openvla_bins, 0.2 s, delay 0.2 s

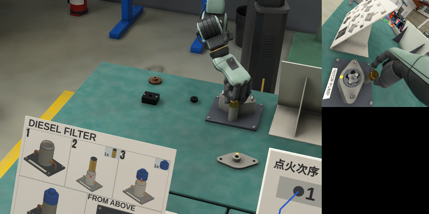R 251 -24 1818, -2 82 57, 67 43 -61, 4, tips 3 39 148, 36 70 150, 8 54 84, -13 51 75. Base. Camera 1099, 2 -82 -57

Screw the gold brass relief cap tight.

128 128 128 128 128 128 0 130 128 127 125 129 128 128 128 128 128 128 128 128 128 128
